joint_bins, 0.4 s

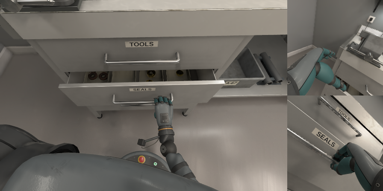R joints -11 6 -38 83 41 28 -40, 405 37 100, 76 28 -58, 55 21 81, 0, tips 15 38 124, 21 54 125, 4 50 125, -13 52 122, -28 57 110. L joints -29 33 114 139 90 -97 63, 205 426 484, 79 -28 -55, -40 -91 -12, 96, tips 15 12 123, 21 -106 124, 4 -106 125, -13 -107 122, -28 -104 102. Torso joints 561. Camera 114 20 685, 46 13 -88, 27 -96 0

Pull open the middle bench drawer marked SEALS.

86 147 127 163 128 135 119 0 132 149 113 127 116 121 129 122 124 128 125 127 128 126 127 128 127 127 128 127 128 127 255 128 128 128 128 128 128 128 128 128 128 128 128 128 128 128 129
